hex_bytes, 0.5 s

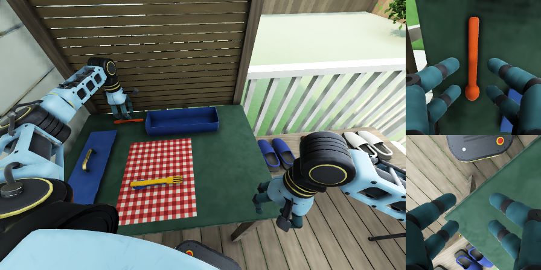R 180 436 111, -7 99 -10, -83 0 56, 36, tips 19 -26 131, 19 26 131, -19 26 131, -19 -26 131. L -357 491 542, 0 100 0, 13 0 -99, 30, tips 19 23 131, 19 -23 131, -19 -23 131, -19 23 131. Base. Head 23 50. Camera 1364, 0 76 64, 100 0 0

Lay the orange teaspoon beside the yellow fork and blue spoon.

800800800800800800AE68008008008008008008008008008008008007F57F39807F9803825C6280080B8008007EE8038007EB803800812803800800800800800
